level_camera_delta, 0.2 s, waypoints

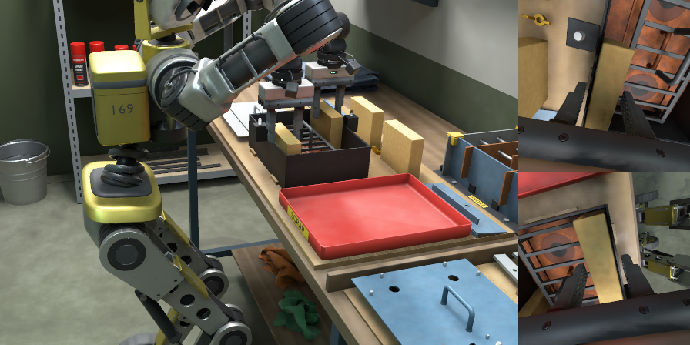R 67 489 1231, 0 100 0, -95 0 -30, 48. L 179 489 1401, 0 100 0, -95 0 -30, 48. Base. Camera 601, 1 43 91, 100 -2 0

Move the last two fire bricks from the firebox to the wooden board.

R500500500500500500460 L500499500500500500460 B500500500
